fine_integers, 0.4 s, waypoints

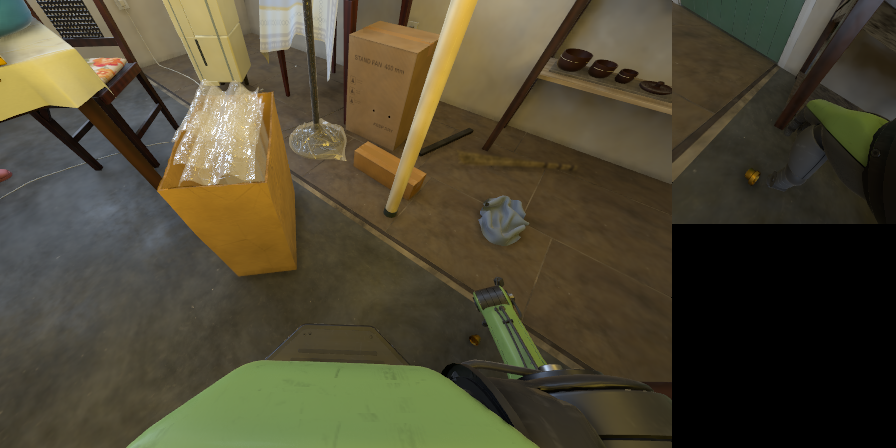R 253 -511 178, 5 -12 -99, -64 -77 6, 45, tips 15 5 125, 15 88 126, 6 43 74, -10 40 66. Base. Camera 121 2 958, 56 2 -83, 3 -100 0
25299,-51109,17802,28648,-10357,1316,4539,1451,536,12451,1475,8812,12561,622,4337,7430,-1008,3992,6567,0,0,0

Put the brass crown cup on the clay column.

25285,-51121,9886,28491,-10491,1397,4563,1458,720,12451,1476,8620,12561,623,4338,7440,-1010,3991,6576,-10,0,-1
